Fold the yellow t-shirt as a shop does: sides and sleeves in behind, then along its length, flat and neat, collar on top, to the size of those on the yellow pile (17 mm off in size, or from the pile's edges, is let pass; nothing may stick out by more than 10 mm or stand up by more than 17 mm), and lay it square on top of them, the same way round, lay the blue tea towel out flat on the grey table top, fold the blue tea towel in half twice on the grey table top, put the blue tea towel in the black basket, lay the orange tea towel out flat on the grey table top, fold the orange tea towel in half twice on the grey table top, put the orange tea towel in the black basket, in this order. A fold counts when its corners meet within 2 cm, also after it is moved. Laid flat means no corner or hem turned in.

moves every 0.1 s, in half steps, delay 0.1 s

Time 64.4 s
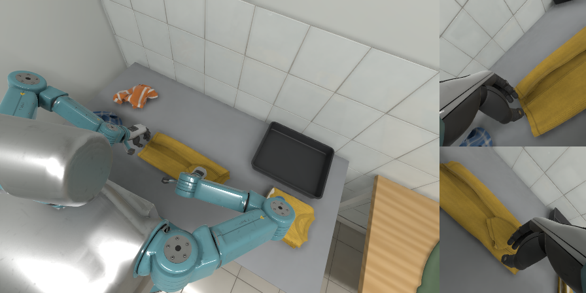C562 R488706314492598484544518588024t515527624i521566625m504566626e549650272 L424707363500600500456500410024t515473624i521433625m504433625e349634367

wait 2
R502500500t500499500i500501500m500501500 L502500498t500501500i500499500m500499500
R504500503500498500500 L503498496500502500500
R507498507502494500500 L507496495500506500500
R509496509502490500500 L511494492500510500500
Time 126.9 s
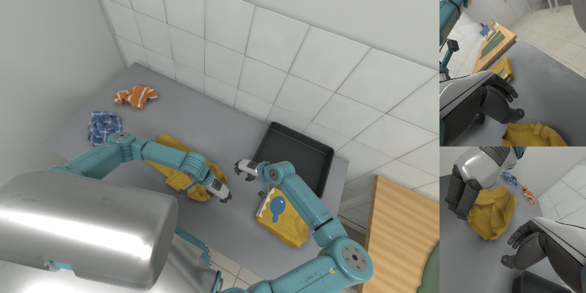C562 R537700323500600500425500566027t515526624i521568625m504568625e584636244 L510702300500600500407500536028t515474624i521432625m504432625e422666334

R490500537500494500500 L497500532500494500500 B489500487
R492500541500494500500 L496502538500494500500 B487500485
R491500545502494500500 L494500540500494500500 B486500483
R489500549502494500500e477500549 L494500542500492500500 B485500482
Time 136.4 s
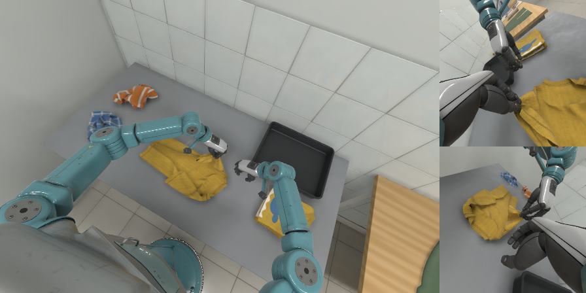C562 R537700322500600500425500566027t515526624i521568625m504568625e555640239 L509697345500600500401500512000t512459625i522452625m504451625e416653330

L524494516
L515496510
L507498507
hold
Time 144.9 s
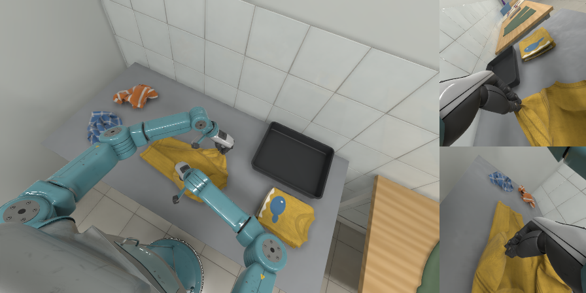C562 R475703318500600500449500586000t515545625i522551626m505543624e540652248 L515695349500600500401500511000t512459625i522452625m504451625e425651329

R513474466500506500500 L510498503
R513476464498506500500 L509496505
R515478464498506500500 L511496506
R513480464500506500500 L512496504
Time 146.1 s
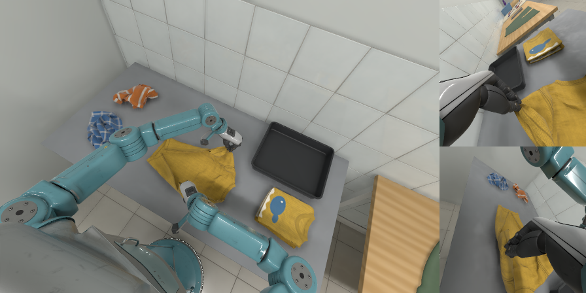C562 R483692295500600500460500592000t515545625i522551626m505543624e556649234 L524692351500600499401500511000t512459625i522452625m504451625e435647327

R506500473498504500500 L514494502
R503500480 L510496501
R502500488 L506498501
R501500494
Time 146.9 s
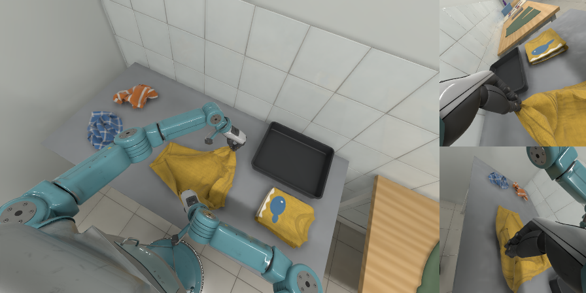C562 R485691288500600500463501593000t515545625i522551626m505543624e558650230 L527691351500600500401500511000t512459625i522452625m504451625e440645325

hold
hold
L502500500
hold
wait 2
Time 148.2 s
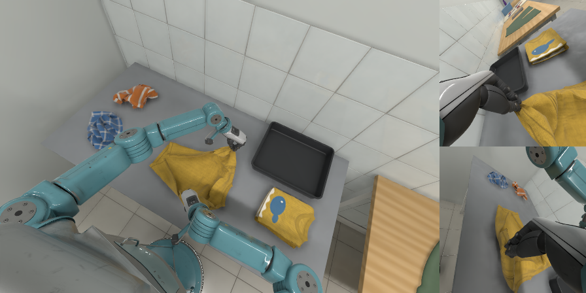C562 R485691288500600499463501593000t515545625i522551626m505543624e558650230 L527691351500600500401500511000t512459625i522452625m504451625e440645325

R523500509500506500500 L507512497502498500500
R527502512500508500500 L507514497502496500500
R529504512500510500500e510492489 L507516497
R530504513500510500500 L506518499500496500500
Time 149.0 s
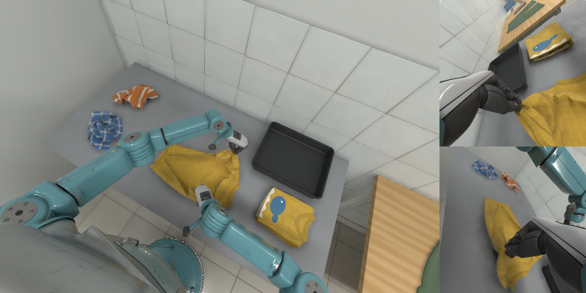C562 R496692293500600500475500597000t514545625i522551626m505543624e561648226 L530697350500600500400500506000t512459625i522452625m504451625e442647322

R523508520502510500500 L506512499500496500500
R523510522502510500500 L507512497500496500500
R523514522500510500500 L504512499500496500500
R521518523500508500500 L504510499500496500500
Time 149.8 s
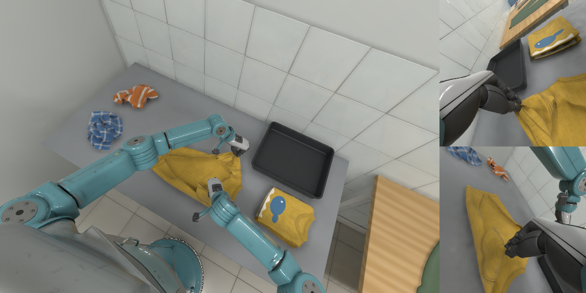C562 R506698302500600500488500599000t514545625i522551626m505543624e560651226 L532702349500600500400500500000t512459625i522452625m504451625e445648320

R517526523500508500500 L502506498502496500500
R517526525502508500500 L502506498
R519526525502508500500e493506509 L504504499500498500500
R517524523500508500500 L504504501500496500500
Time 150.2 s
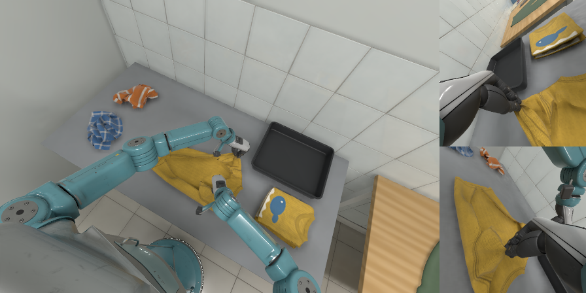C562 R510704307500600500494500600000t514545625i522551626m505543624e558654227 L533704349500600501400500498000t512459625i522452625m504451625e445649320

R517524523500506500500
R515526522500506500500 L502502500
R515526524 L502504498500498500500
R515528524502504500500
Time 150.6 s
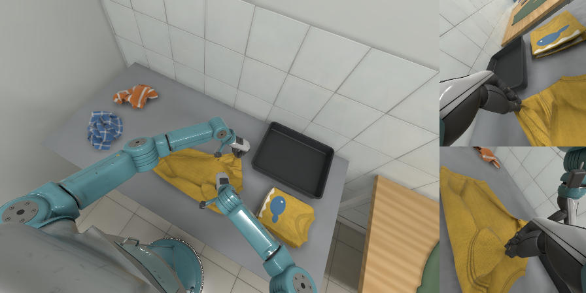C562 R513710312500600500499500600000t514545625i522551626m505543624e557655229 L534704349500600501400500496000t512459625i522452625m504451625e446649319

R515528522502506500500
R515528520500506500500 L502502500500498500500
R513526522500506500500
R509524520
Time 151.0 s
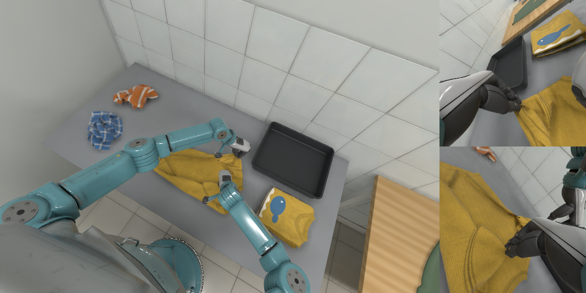C562 R516715317500600500503500600000t514545625i522551626m505543624e554657231 L534705349500600501400500494000t512459625i522452625m504451625e446649319

R508520515500504500500
R506516511 L500500500500498500500
R505512509
R503508507502502498500
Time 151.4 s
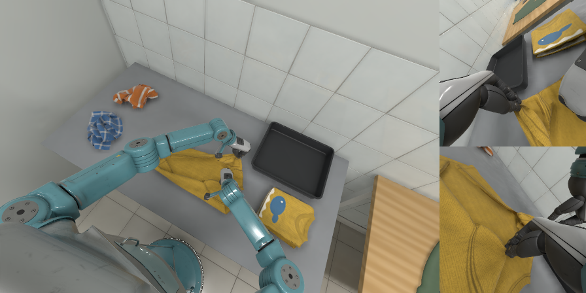C562 R518720321500600500505500600000t514545625i522551626m505543624e551659233 L534705349500600501400500494000t512459625i522452625m504451625e446649319

R501504504
R502502502500502500500
hold
hold
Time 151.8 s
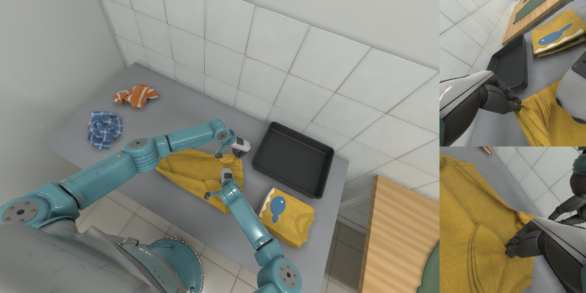C562 R519721322500600501506499600000t514545625i522551626m505543624e550660233 L534705349500600501400500493000t512459625i522452625m504451625e446649319

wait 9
Ri495472485
R500500500498500500500t505533483i496477488m500494496
Rt502512494i498493496m499507500
R502500502496502501500t501489499i499511500m499520502
R501502504494504501500t501484500i500516500m500521502
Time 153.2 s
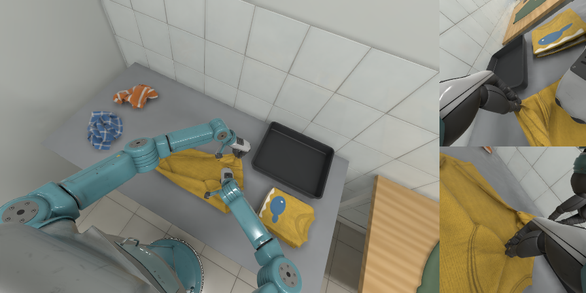C562 R519721322500600500506500600000t515545625i522551626m506545624e550659234 L534705349500600501400500493000t512459625i522452625m504451625e446649319

R501500504492504501500t501476500i499517499m499517502
R501500504492502501500t500485500i499511499m500509500
R501500506492502501500t500494500i499503500m499504500
R501500506490502501500
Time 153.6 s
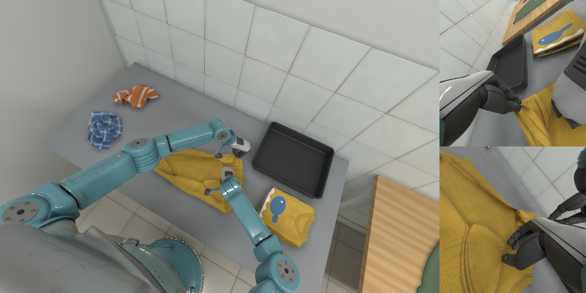C562 R519721322499600495509505599023t515528624i522567625m504565625e549658236 L534705349500600501400500493000t512459625i522452625m504451625e446649319

R499498506490502501500
R499496506490500501500
R501498506490500501500
R501498510492502501500
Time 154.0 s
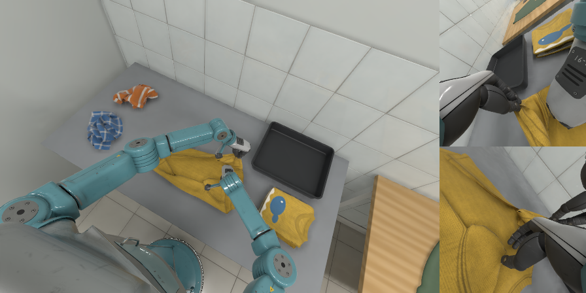C562 R519721323499599487510513599027t516525624i521568626m504568625e546657240 L534705349500600501400500493000t512459625i522452625m504451625e446649319

R504498513
R504498517
R506500515
R502498510502498500500
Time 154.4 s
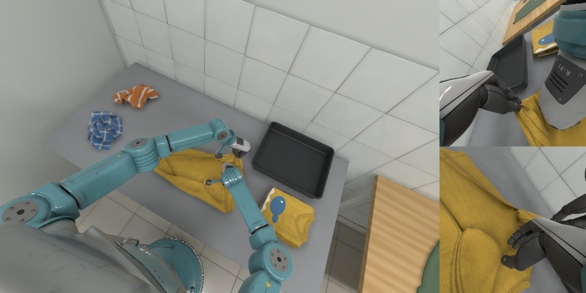C562 R520721326498599483511517598027t516525624i521568626m504568625e544656243 L534705349500600501400500493000t512459625i522452625m504451625e446649319

R502488502504496501500e510490498
R501478494506494499500
R500470488506492499500
R498464484506492499500
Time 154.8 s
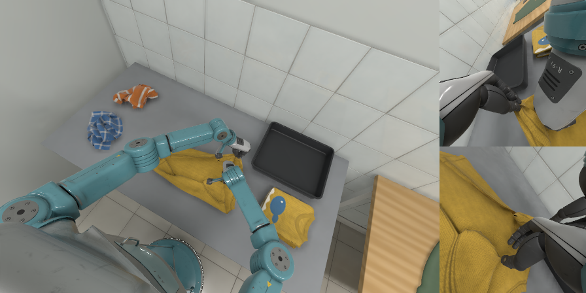C562 R520718327499599485508515599027t516525624i521568626m504568625e545654243 L534705349500600501400500493000t512459625i522452625m504451625e446649319

R497462481506494501500
R497466479506494501500
R497474477506488501500
R498480475506484501500
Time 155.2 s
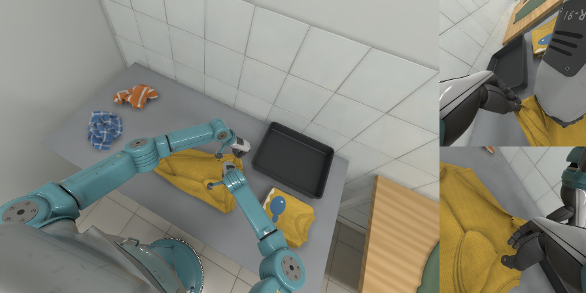C562 R520712324499599490504510599027t516525624i521568626m504568625e551652238 L534705349500600501400500493000t512459625i522452625m504451625e446649319

R498484469506480501500
R499486464504478501500
R500488458504476501500
R501488454506476501500
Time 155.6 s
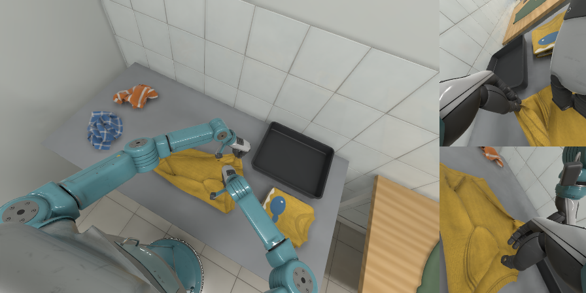C562 R519707317500600495489505599027t516525624i521568626m504568625e557651231 L534705349500600501400500493000t512459625i522452625m504451625e446649319

R501492450506478501500
R502494448504480501500e529488456
R500496458502484502500
R500498472502488502500
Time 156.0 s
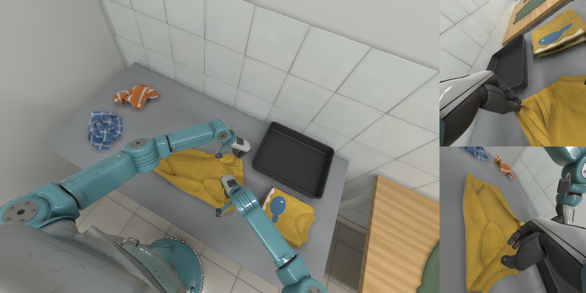C562 R519705306501600499473501596027t516525624i521568626m504568625e563650222 L534705349500600501400500493000t512459625i522452625m504451625e446649319

R500500486
hold
hold
hold
hold
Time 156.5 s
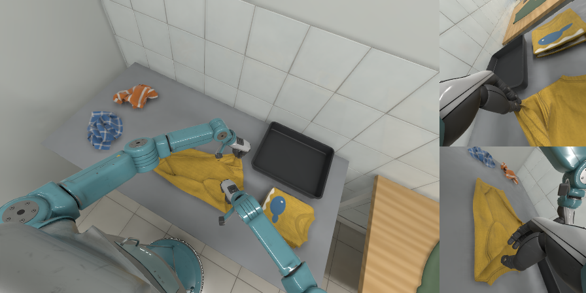C562 R519705303500600500468500595027t516525624i521568626m504568625e565649218 L534705349500600501400500493000t512459625i522452625m504451625e446649319

R502498500 L500498498
R502498498 L499496496
R507496497500498500500 L497492493500498500500
R511494496500496500500 L493486491498496500500
R515490494500494500500 L490480484498494500500e473496520
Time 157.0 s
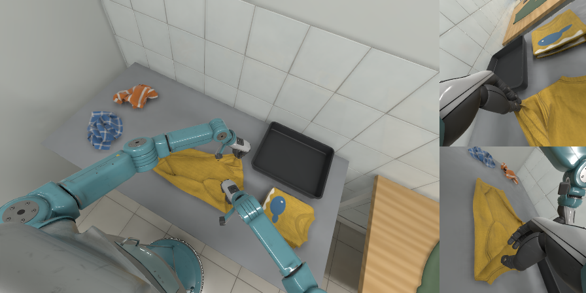C562 R520704302500600500467500594027t516525624i521568626m504568625e566648218 L534704348500600501400500493000t512459625i522452625m504451625e445650320

R518488490500492500500 L489476480500494500500
R522488489500492500500 L487474476500494500500
R524488489500492500500 L486474472498492500500
R524488489500490500500 L484480469498492500500
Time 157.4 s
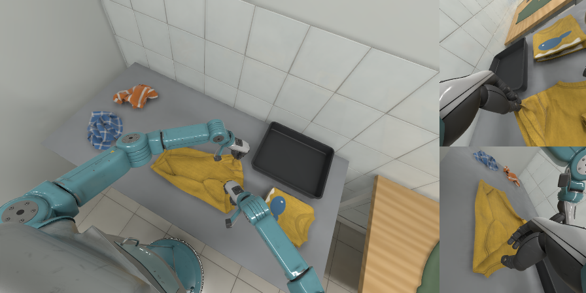C562 R523702301500600500463500593027t516525624i521568626m504568625e567646215 L532700345500600501401500489000t512459625i522452625m504451625e439649324

R524488487500490498500 L484486469500492500500
R526488488500492500500 L483494467500490500500
R524488487500492500500 L483500465498490500500
R524490487500492500500 L481504465498490500500
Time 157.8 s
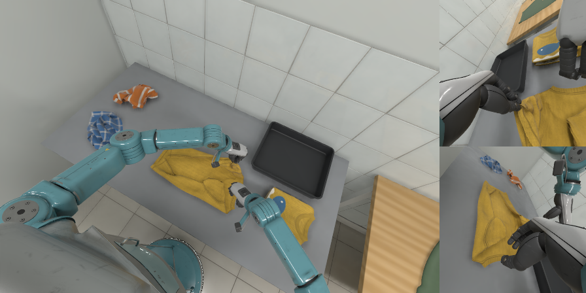C562 R529699298500600500456500590027t516525624i521568626m504568625e569644211 L528696337500600500402500482000t512458625i522451625m504451625e433651326

R522490489500492500500 L481506465500490500500
R524490489500494500500 L479508465500488502500
R522490489500494500500 L479506465500488502500
R520492489498494500500 L479508467500490500500
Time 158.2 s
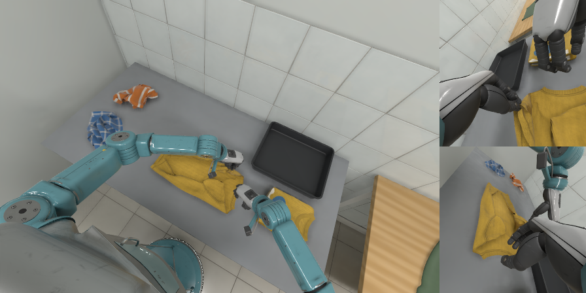C562 R533697296500600501451500587027t516525624i521568626m504568625e571642208 L524697331500600500403500475000t512458625i522451625m504451625e428654327

R517494492498494500500 L481510467500490500500
R515496494500494500500 L483514467500490500500
R515496492500496500500 L482518469500490500500
R513496492500498500500 L482522469500490500500
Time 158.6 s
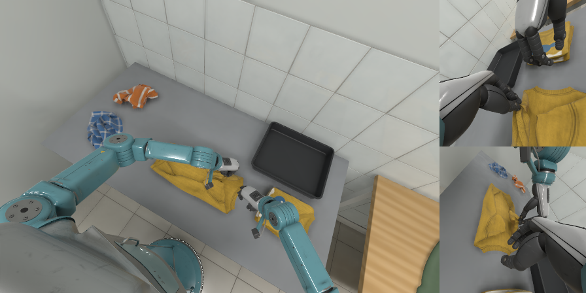C562 R538696294500600500447500585027t516525624i521568626m504568625e571641206 L520699323500600500406500466000t512458625i522451625m504451625e425658326

R511496496500498500500 L482524471500488502500
R509498495 L484528471500488502500
R511498496500498500500 L486530474500490500500e493518491
R509498495 L485532476500490500500e491518491
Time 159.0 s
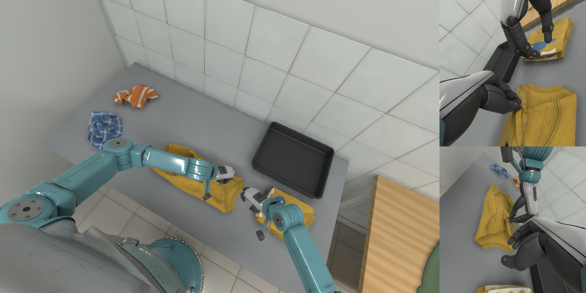C562 R540695292500600500446500584027t516525624i521568626m504568625e572640204 L516704316500600500409500459000t512458625i522451625m504451625e423662324

R507500497500498500500 L487532480500490500500e494520489
R507500497 L489534480500492500500e494522487
R507500497 L490534482500492500500e494520487
L492534487500492500500
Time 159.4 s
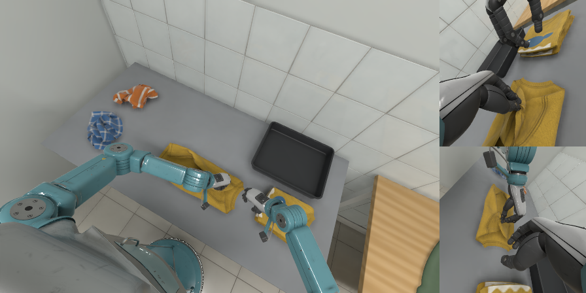C562 R542695292500600500445500583027t516525624i521568626m504568625e572640203 L513711312500600500412500453000t513458625i522451625m504451625e421667322

R502500498 L493532491500494500500
L495526493500496500500
L497518495500496500500
L499512496
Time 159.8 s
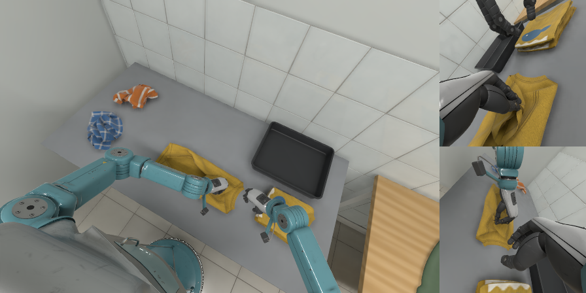C562 R543695291500600500445500583027t516525624i521568626m504568625e572640203 L512717310500600500414500449000t513457625i522451625m504451625e420670319

R500500500 L500508498
hold
hold
hold
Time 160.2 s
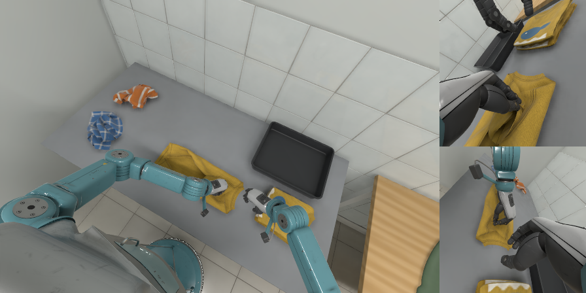C562 R543695291500600500445500583027t516525624i521568626m504568625e572640203 L511720309500600500415500448000t512457625i522451625m504451625e420671318

hold
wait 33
L500500500500500498500
Lt507470484i496520489m501509494
L498502500503500496500t504491495i499500499m501497498
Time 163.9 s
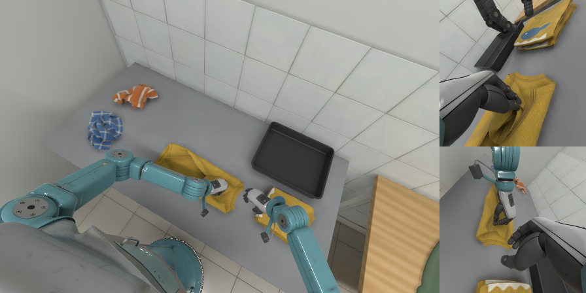C562 R543695291500600500445500583027t516525624i521568626m504568625e572640203 L512720309501600500415501448000t512456624i522452625m504450625e420671318

L496502497503500494500t503512500i500486500m501487500
L496502497503500494500t503518501i499487500m501485501
L496502497503500494500t504520501i499482499m501487500
L496502499505500495500t501512500i499490500m500494500
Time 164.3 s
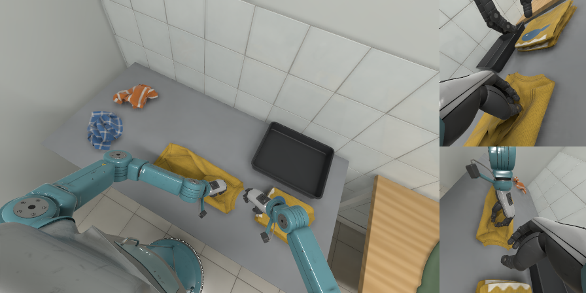C562 R543695291500600500445500583027t516525624i521568626m504568625e572640203 L511720309504600502415504448008t514463624i522442625m504439625e418672318

L496500497505500495500t500504500i500495500
L496500497503500494500
L494502497503500494500t500499500i500501500
L494502497505500495500t500499500
